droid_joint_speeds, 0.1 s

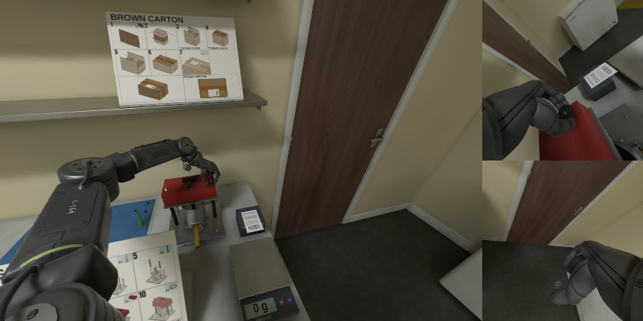R joints 128 68 -108 119 81 -74 52, 493 -271 434, 0 0 -100, 100 0 0, 17, tips 14 19 90, 14 60 91, 5 37 63, -9 34 55, -18 33 50. L joints 92 67 -102 66 122 -55 -51, 566 451 252, -3 2 -100, -77 63 4, 22, tips 15 -23 104, 20 -57 105, 6 -57 105, -8 -34 51, -18 -33 46. Torso joints 821. Base. Head 30 31. Camera 132 44 714, 74 43 -52, 50 -87 0

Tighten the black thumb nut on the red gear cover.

[0.02, 0.01, 0.01, 0.00, 0.02, -0.02, -0.01, 0.80, 0.000, 0.000, 0.000, 0.000, 0.000, 0.000, 0.000, 0.000, 0.000, 0.000, 0.000, 0.000, 0.000, 0.000, 0.000, 0.18, -0.07, -0.32, -0.12, 0.23, -0.11, -0.28, 0.92, 0.000, 0.000, 0.000, 0.000, 0.000, 0.000, 0.000, 0.000, 0.000, 0.000, 0.000, 0.000, -0.001, 0.000, -0.009, -0.008, 0.000, 0.000, 0.00, 0.00, 0.00]
